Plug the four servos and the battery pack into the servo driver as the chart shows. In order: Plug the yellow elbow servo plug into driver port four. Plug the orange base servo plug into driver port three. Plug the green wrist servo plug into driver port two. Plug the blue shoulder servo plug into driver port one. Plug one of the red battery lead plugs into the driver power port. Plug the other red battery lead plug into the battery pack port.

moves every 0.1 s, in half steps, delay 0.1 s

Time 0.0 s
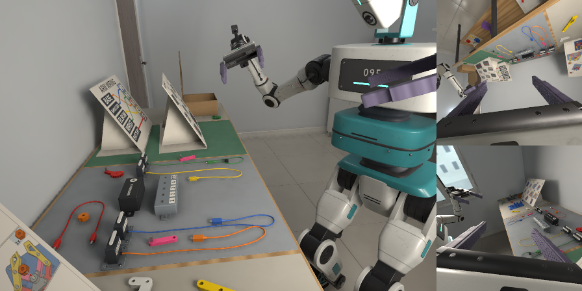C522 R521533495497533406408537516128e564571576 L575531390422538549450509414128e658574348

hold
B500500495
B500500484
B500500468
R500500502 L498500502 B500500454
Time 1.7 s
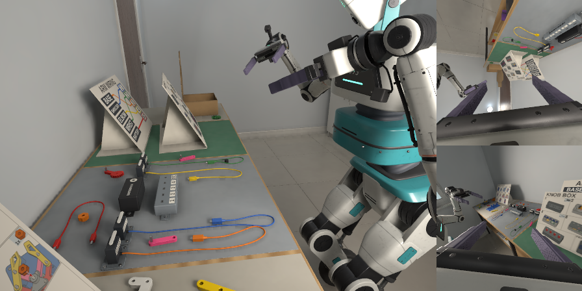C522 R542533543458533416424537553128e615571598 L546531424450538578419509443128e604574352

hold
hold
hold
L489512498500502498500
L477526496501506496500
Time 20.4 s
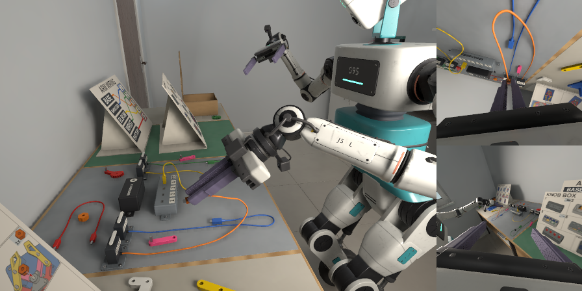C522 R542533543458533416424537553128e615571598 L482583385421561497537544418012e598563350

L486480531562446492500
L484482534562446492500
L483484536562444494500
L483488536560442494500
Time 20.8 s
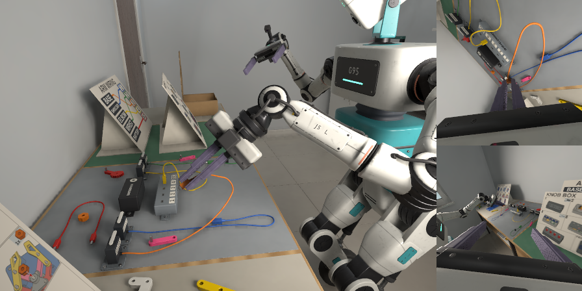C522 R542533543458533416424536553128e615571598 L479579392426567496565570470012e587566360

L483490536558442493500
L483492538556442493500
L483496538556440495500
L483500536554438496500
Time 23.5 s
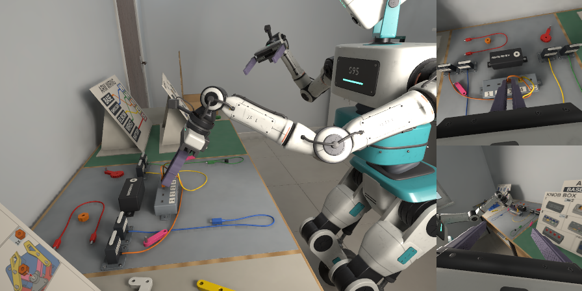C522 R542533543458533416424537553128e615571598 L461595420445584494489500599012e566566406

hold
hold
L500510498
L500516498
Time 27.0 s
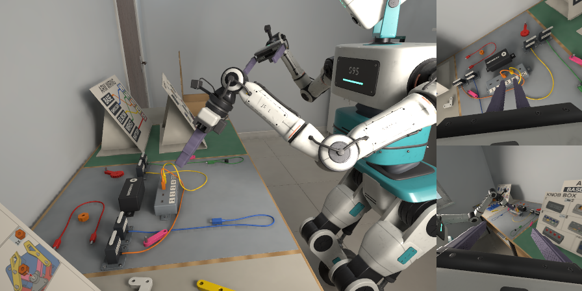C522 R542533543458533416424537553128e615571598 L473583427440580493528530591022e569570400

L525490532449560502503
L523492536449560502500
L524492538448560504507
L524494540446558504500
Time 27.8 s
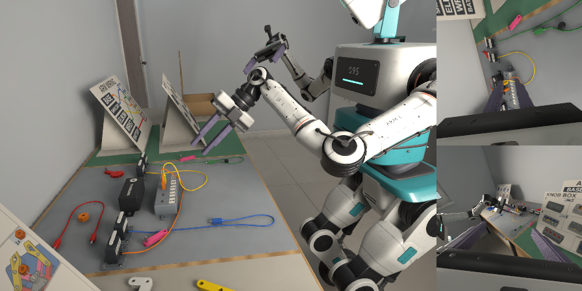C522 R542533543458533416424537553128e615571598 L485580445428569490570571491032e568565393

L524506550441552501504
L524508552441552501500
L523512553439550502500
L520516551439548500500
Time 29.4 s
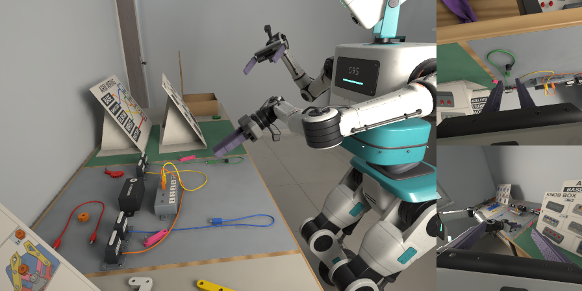C522 R542533543458533416424537553128e615571598 L495598475417555488514500401036e563557409

L481512498
L481518498
L485520499
L490518500500500502500
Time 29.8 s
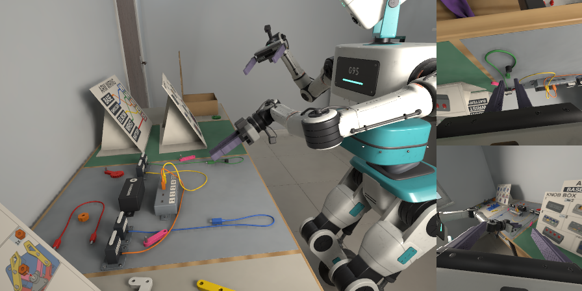C522 R542533543458533416424537553128e615571598 L491602475417555487515500401022e563558410

L496514501
L500508500
hold
hold
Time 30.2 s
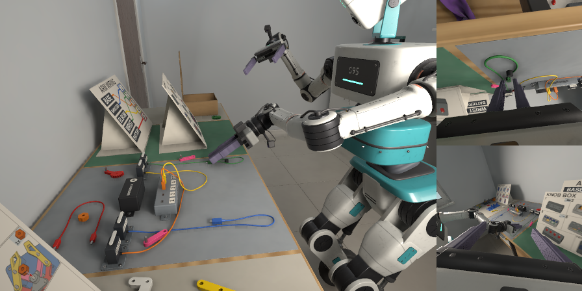C522 R542533543458533416424537553128e615571598 L491604475417554487515500401022e563559411

L500500500500500500478
hold
hold
hold
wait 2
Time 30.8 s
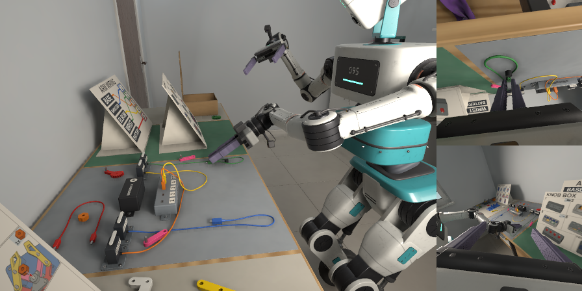C522 R542533543458533416424537553128e615571598 L491604475417554487515500401012e563559411

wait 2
L500484502
L500464500
L498446498
L493432497
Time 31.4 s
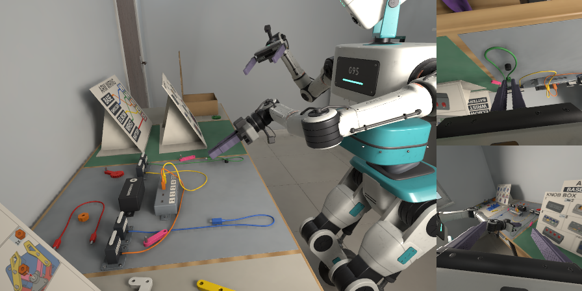C522 R542533543458533416424537553128e615571598 L490596475417554488515500401012e562556410

L489416496
L486408491506496499500
L482410483524484499500
L479418476545470501500
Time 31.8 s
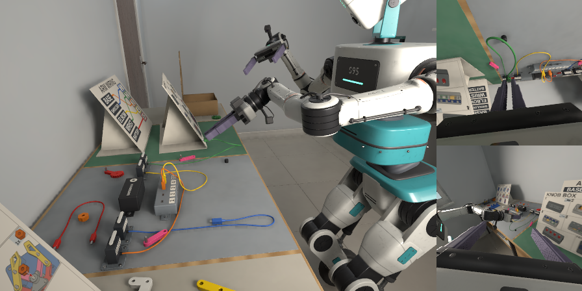C522 R542533543458533416424537553128e615571598 L487577473418556488520508402012e560547408

L479436474559458501500
L480454471565454500500e501504494
L482466469565452500500e501508496
L483472465563450500500e502514500
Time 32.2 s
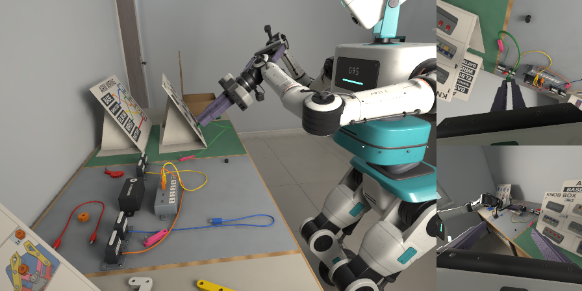C522 R542533543458533416424537553128e615571598 L483565466422562489550550430012e561548407

L483478463561448498500e502514502
L482480459561446498500
L481486455561444498500
L480490451559444499500
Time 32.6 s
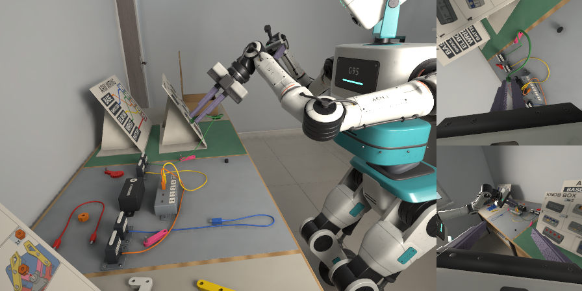C522 R542533543458533416424537553128e615571598 L479561457428569490569571486012e561551407

L482496449557444499500
L483500446557442499500
L483504444556440497500
L482510440554440496500
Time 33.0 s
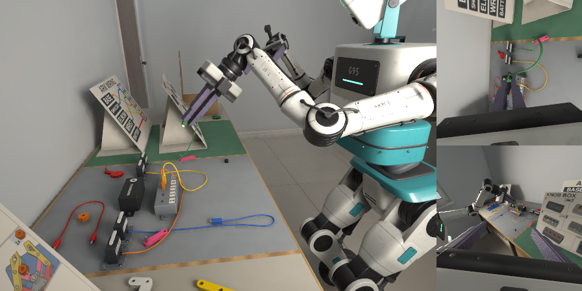C522 R542533543458533416424537553128e615571598 L475561445434574491563562547012e562554406

L482516440552438496500
L482520440550436496500
L483526442550436496500
L484532440548436497500
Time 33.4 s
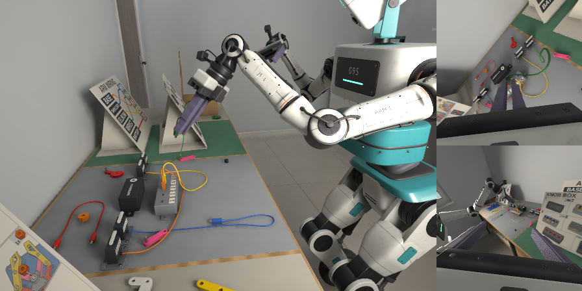C522 R542533543458533416424537553128e615571598 L471565432441580493530531590012e563557406

L483544436544438497500
L481556434540444496500
L480568439526462497500
L480574449512482500500
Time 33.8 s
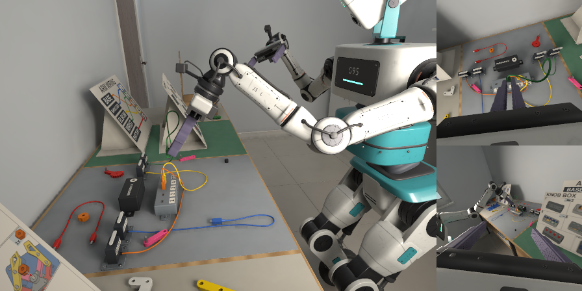C522 R542533543458533416424537553128e615571598 L467576419446584494494503600012e564560405

L483570465504492501500
L488560478
L492546489
L495534497
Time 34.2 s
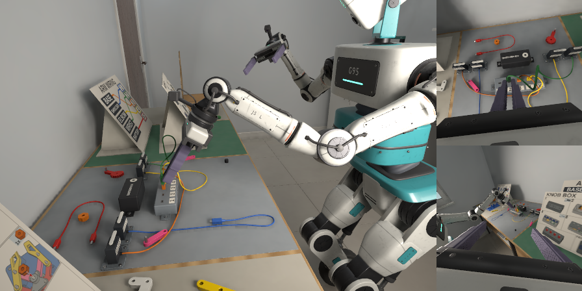C522 R542533543458533416424537553128e615571598 L464591412446584494488500599012e567567402

L498516498
L500504500
hold
hold
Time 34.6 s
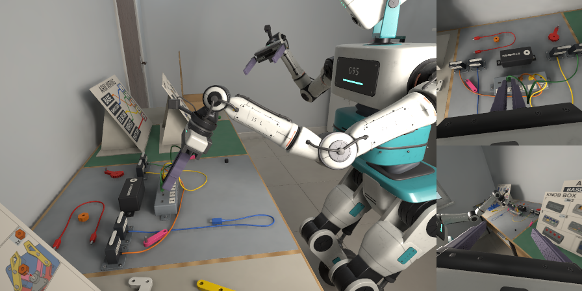C522 R542533543458533416424537553128e615571598 L464593412446584494488500599012e567568402

hold
hold
L498504500
L498510500500502500500
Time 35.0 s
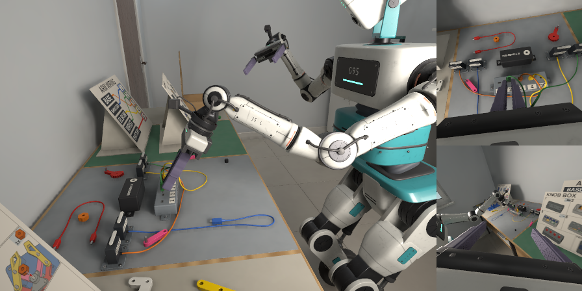C522 R542533543458533416424537553128e615571598 L463594412446584494488500599012e567568402

L500510502
L500508500
L500506500
L500508500
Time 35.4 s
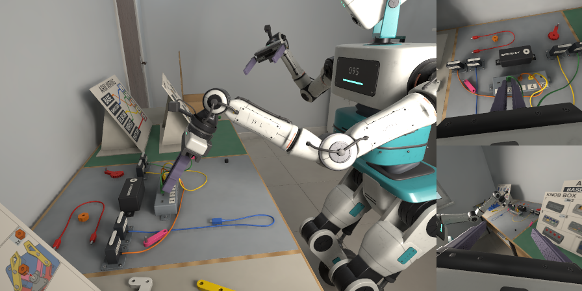C522 R542533543458533416424536553128e615571598 L463595412446584494489500599012e568569402

hold
hold
L500502498
L500500498
L500502498
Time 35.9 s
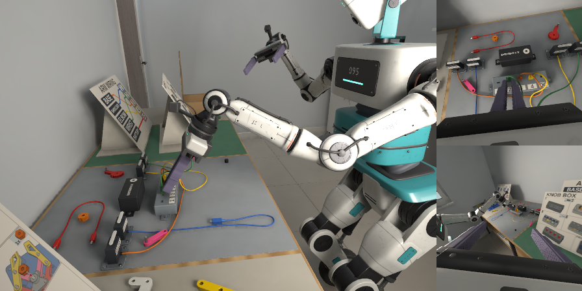C522 R542533543458533416424537553128e615571598 L463596412446584494489500599012e568569402

L500504498
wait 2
L500510498
L500514498
L500520498
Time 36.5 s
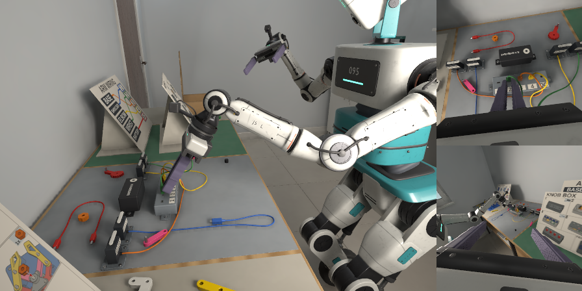C522 R542533543458533416423536553128e615571598 L463596412445583494489500599012e568569402

L500526498
L499530496
L500530498
L500528498
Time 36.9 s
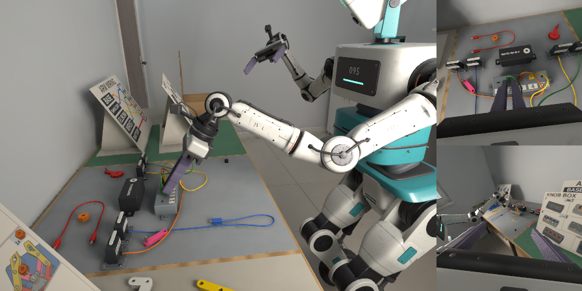C522 R542533543457533416423536553128e615572598 L463597412444583494489500599012e569571402

L500520498
L500514498
L500506498
L500500498
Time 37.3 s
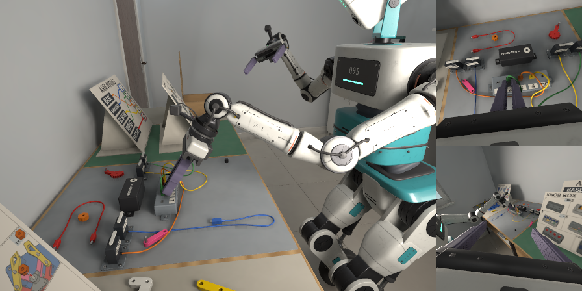C522 R542533543458533416424537553128e615572598 L463597412445583494489500599012e568570402

L500496498
hold
hold
L500496500498500500510
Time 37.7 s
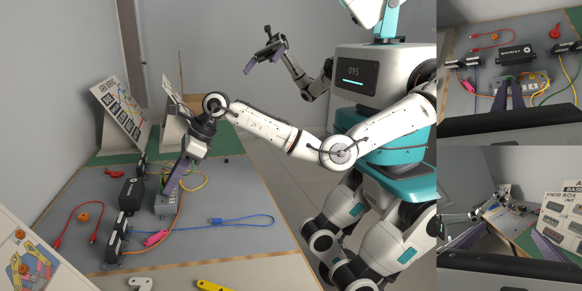C522 R542533543458533416424537553128e615571598 L463597412446584494489500599012e568569402

hold
hold
hold
hold
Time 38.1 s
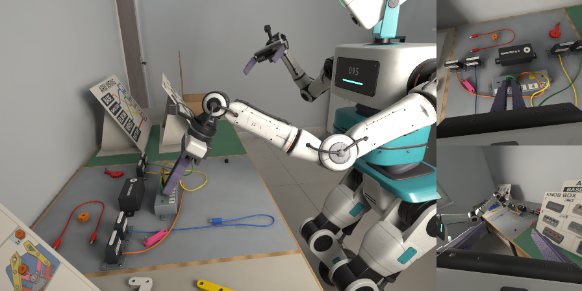C522 R542533543458533416424537553128e615571598 L463597412446584494489500599022e568569402

L502500500
hold
hold
hold
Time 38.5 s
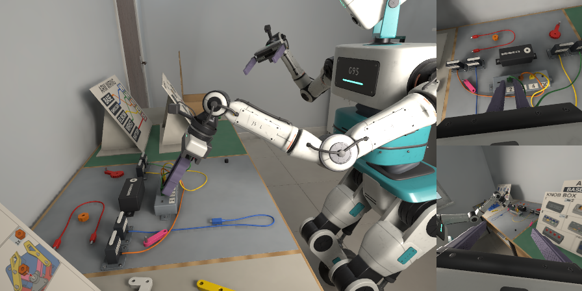C522 R542533543458533416424537553128e615571598 L463597411446584494489500599022e568569402

hold
L509488502
L519472502
L531458500498502500500
L538454499494510501500
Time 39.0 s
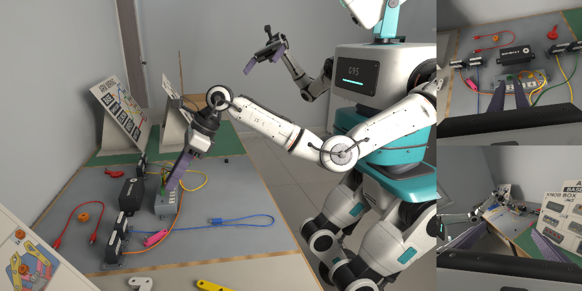C522 R542533543458533416424537553128e615571598 L467591412446584493490501599022e569570401

L538458495480532502500
L535468491464552503500
L531478492456562505500e518508446
L527484491452564503500
